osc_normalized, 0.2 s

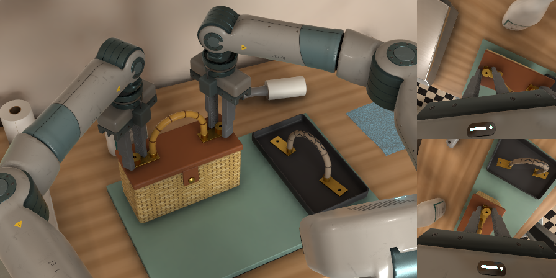R 754 -98 997, 0 0 -100, -91 -41 0, 32. L 738 101 998, 0 0 -100, 59 -81 0, 32. Base. Camera -176 278 2018, 64 -24 -73, -37 -93 -2

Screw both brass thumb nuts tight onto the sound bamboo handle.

[0.000, 0.003, -0.002, 0.002, 0.000, 0.682, 0.50, 0.003, 0.000, 0.000, 0.004, -0.001, 0.671, 0.49, 0.000, 0.000, 0.000]
